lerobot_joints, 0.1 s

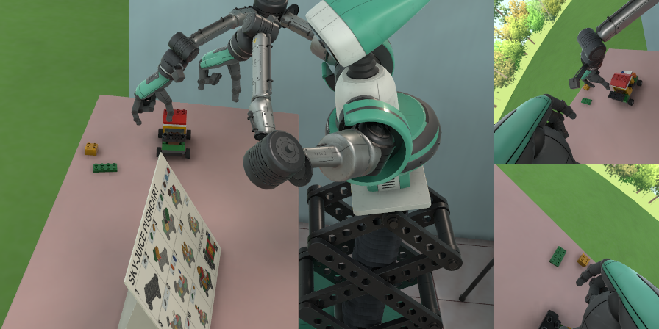R joints 117 37 -100 94 77 -69 52, 609 -95 130, -15 -3 -99, 98 14 -15, 44, tips 15 7 123, 16 87 125, 6 43 74, -10 40 66, -21 39 59. L joints 121 46 -65 122 89 -92 52, 435 61 325, -1 1 -100, -90 43 1, 53, tips 15 0 125, 15 -93 126, 6 -44 74, -10 -40 66, -22 -39 59. Torso joints 142. Base. Camera 349 1708 1251, 0 -82 -57, -100 -6 8
{"right_j1.pos": 116.9, "right_j2.pos": 37.4, "right_j3.pos": -99.5, "right_j4.pos": 94.3, "right_j5.pos": 77.0, "right_j6.pos": -68.7, "right_j7.pos": 52.2, "right_grip.pos": 45, "right_thumb_x.pos": 15.2, "right_thumb_y.pos": 6.7, "right_thumb_z.pos": 123.4, "right_index_x.pos": 15.5, "right_index_y.pos": 87.2, "right_index_z.pos": 124.6, "right_middle_x.pos": 6.4, "right_middle_y.pos": 43.3, "right_middle_z.pos": 73.9, "right_ring_x.pos": -9.9, "right_ring_y.pos": 40.3, "right_ring_z.pos": 65.8, "right_little_x.pos": -21.3, "right_little_y.pos": 38.9, "right_little_z.pos": 59.2, "left_j1.pos": 120.7, "left_j2.pos": 45.6, "left_j3.pos": -65.0, "left_j4.pos": 121.7, "left_j5.pos": 89.4, "left_j6.pos": -92.4, "left_j7.pos": 52.4, "left_grip.pos": 55, "left_thumb_x.pos": 14.9, "left_thumb_y.pos": -0.2, "left_thumb_z.pos": 124.7, "left_index_x.pos": 15.0, "left_index_y.pos": -93.2, "left_index_z.pos": 125.7, "left_middle_x.pos": 6.1, "left_middle_y.pos": -43.5, "left_middle_z.pos": 74.1, "left_ring_x.pos": -10.0, "left_ring_y.pos": -39.9, "left_ring_z.pos": 65.8, "left_little_x.pos": -21.7, "left_little_y.pos": -39.2, "left_little_z.pos": 59.4, "t1.pos": 141.9, "forward.pos": 0.0, "left.pos": 0.0, "turn_left.pos": 0.0}

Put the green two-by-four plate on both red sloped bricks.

{"right_j1.pos": 112.8, "right_j2.pos": 30.5, "right_j3.pos": -99.6, "right_j4.pos": 84.6, "right_j5.pos": 73.3, "right_j6.pos": -63.2, "right_j7.pos": 49.9, "right_grip.pos": 49, "right_thumb_x.pos": 14.2, "right_thumb_y.pos": 4.3, "right_thumb_z.pos": 122.9, "right_index_x.pos": 15.5, "right_index_y.pos": 89.1, "right_index_z.pos": 123.8, "right_middle_x.pos": 6.4, "right_middle_y.pos": 43.3, "right_middle_z.pos": 73.9, "right_ring_x.pos": -9.9, "right_ring_y.pos": 40.3, "right_ring_z.pos": 66.4, "right_little_x.pos": -21.3, "right_little_y.pos": 38.9, "right_little_z.pos": 59.5, "left_j1.pos": 120.6, "left_j2.pos": 45.6, "left_j3.pos": -65.0, "left_j4.pos": 121.7, "left_j5.pos": 89.4, "left_j6.pos": -92.4, "left_j7.pos": 52.4, "left_grip.pos": 56, "left_thumb_x.pos": 14.9, "left_thumb_y.pos": -0.1, "left_thumb_z.pos": 124.7, "left_index_x.pos": 15.1, "left_index_y.pos": -93.3, "left_index_z.pos": 125.6, "left_middle_x.pos": 6.1, "left_middle_y.pos": -43.5, "left_middle_z.pos": 73.6, "left_ring_x.pos": -10.0, "left_ring_y.pos": -40.0, "left_ring_z.pos": 65.4, "left_little_x.pos": -21.4, "left_little_y.pos": -39.3, "left_little_z.pos": 59.4, "t1.pos": 141.8, "forward.pos": -0.1, "left.pos": -0.1, "turn_left.pos": 0.0}
